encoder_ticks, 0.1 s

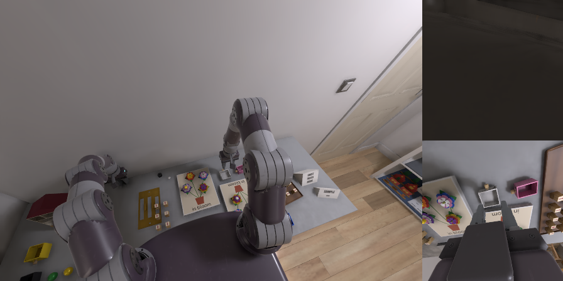R joints 9 35 30 97 0 18 -8, 420 -246 111, -1 0 -100, -3 -100 0, 38. L joints 19 71 25 43 0 41 -19, 544 358 16, 0 1 -100, -1 -100 -1, 28. Torso joints 815. Base. Head -17 50. Camera 18 -22 867, 61 -19 -77, -30 -96 0
2152,2450,2388,3156,2048,2251,1962,38,2267,2854,2329,2539,2043,2515,1829,28,815,0,0,2048,1852,2615

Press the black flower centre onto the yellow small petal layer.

2152,2450,2388,3156,2048,2252,1962,38,2266,2853,2329,2540,2043,2516,1830,0,815,0,0,2048,1853,2615
